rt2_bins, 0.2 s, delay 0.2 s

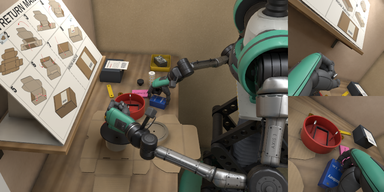R 383 -90 33, 1 1 -100, 98 -21 0, 48, tips 15 4 124, 15 89 125, 6 44 72, -10 40 64, -21 39 57. L 480 184 224, 22 -96 -17, -95 -18 -25, 0, tips 9 -38 125, 20 -38 72, 6 -37 71, -9 -37 59, -22 -38 55. Base. Camera 238 883 839, 17 -76 -62, -98 -22 0

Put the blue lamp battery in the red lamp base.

0 128 128 138 128 128 128 169 128 128 128 128 128 128 128 128 127 128 128 127 128 128 127 128 128 128 128 128 128 255 128 128 128 128 128 128 128 128 128 128 128 128 128 128 128 128 128 128
